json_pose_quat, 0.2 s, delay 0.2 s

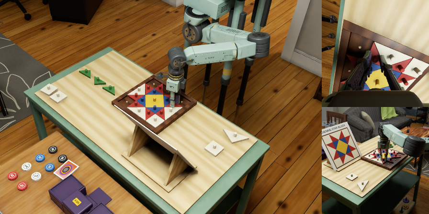R 561 155 877, 0 0 -100, 93 37 0, 21. Base. Camera 1541 945 2038, -54 -48 -69, -68 73 3
{"arm": {"position": [0.561, 0.155, 0.877], "rotation": [0.000, 0.559, 0.829, -0.001], "gripper": 0.021}, "base": [0.000, 0.000, 0.000]}

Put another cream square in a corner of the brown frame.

{"arm": {"position": [0.562, 0.156, 0.882], "rotation": [0.000, 0.558, 0.830, -0.001], "gripper": 0.024}}
